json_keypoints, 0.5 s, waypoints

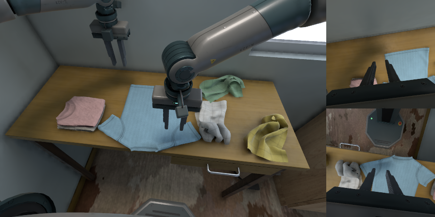R 415 7 942, 0 0 -100, -1 100 0, 40. L 678 268 984, 0 0 -100, 1 -100 0, 35. Base. Head 7 53. Camera 130 10 1414, 60 7 -80, 12 -99 0
{"right": {"points": [415.3, 7.6, 1062.3, 415.4, -22.8, 942.4, 415.0, 36.9, 942.1]}, "left": {"points": [677.3, 268.3, 1104.0, 677.8, 240.4, 984.1, 677.5, 295.0, 983.9]}, "base": [0.0, 0.0, 0.000], "head": [0.122, 0.920]}

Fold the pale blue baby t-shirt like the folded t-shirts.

{"right": {"points": [420.9, -2.7, 1061.6, 423.0, -32.5, 941.6, 418.2, 27.0, 941.7]}, "left": {"points": [676.7, 225.2, 1102.5, 677.1, 197.8, 982.5, 676.7, 252.4, 982.5]}, "base": [0.1, 0.1, 0.000], "head": [0.120, 0.919]}
